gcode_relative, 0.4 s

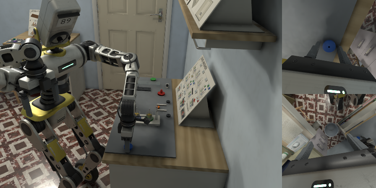R 278 -292 1080, 0 0 -100, 0 100 0, 110. L 480 -43 790, 0 0 -100, 41 -91 -1, 58. Base. Camera 922 -746 1539, -41 76 -50, 87 49 2

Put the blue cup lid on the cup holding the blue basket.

T2 G91 G1 X-0.1 Y0.0 Z-1.8 A0.0 B0.0 C0.0 S28.6
